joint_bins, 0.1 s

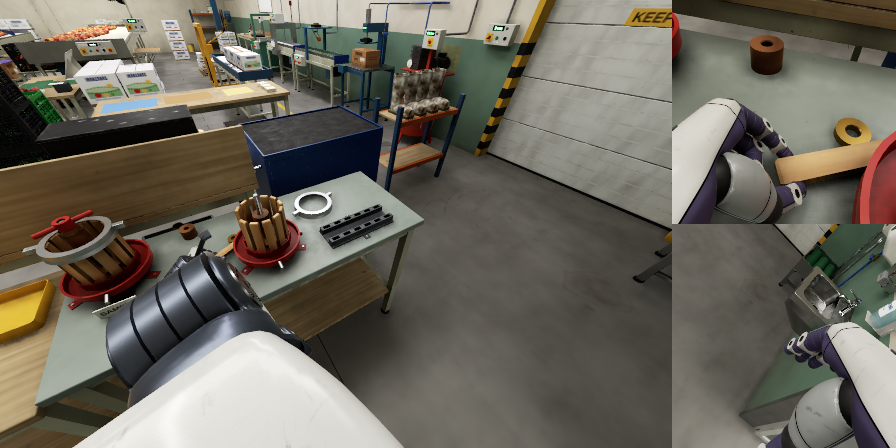R joints 112 67 -60 90 -96 106 -159, 491 -426 548, 0 0 -100, 100 0 0, 96, tips 15 -12 123, 21 106 124, 4 106 125, -13 107 122, -28 104 102. L joints 12 5 104 102 19 -63 13, 134 722 17, 60 22 -77, 36 -93 1, 9, tips 17 -31 124, 18 -66 125, 6 -45 62, -10 -43 56, -22 -42 51. Torso joints 732. Head 50 43. Camera 104 63 649, 48 56 -68, 76 -65 0

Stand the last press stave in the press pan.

128 128 128 128 128 128 128 255 128 128 128 128 128 128 128 128 128 128 128 128 128 128 128 128 128 128 128 128 128 128 0 128 128 128 128 128 128 128 128 128 128 128 128 128 128 128 128 128 128
